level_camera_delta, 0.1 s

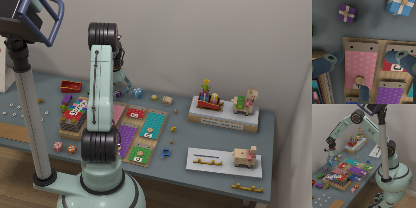R -196 1252 1373, 0 100 -1, 73 -1 -68, 75, tips 0 -45 147, 39 23 147, -39 23 146. Base. Camera 1354, 0 70 72, 100 1 0

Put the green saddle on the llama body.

R450510533500491501501t500501500i500500500m500500500
